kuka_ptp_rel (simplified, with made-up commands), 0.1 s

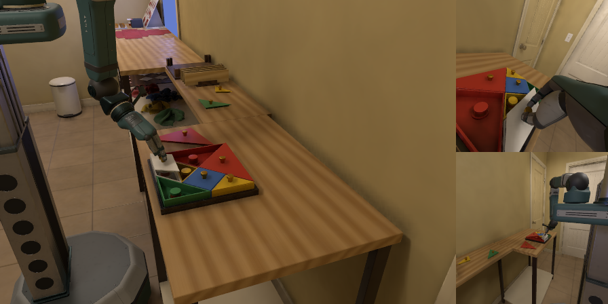R joints 55 71 117 -59 29, 357 -378 79, 40 -6 -92, 20 -97 14, 5, tips 16 33 124, 16 61 125, 7 44 67. Torso joints 908. Base. Camera 254 -1203 532, 30 82 -48, 94 -34 -1

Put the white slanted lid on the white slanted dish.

PTP_REL {A1 -0.04, A2 0.06, A3 0.06, A4 -0.12, A5 0.02}
GRIP(0.0)
